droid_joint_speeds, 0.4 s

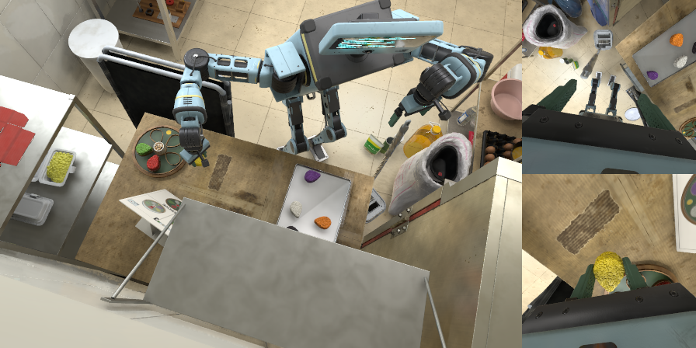R joints 118 125 -88 107 -89 91 -43, 187 -663 904, -1 0 -100, 43 -90 0, 48. L joints 147 14 -72 83 -63 116 -100, 430 40 1203, 0 0 -100, 0 -100 0, 110. Torso joints 374. Base. Camera 798 -651 2247, -32 14 -94, 37 93 1

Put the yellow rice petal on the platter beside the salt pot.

[0.01, 0.04, -0.09, -0.77, -0.02, -0.08, -1.43, 0.60, 0.01, 0.00, 0.00, -0.01, 0.00, 0.01, 0.00, 0.00, -0.004, 0.000, 0.000, 0.000]
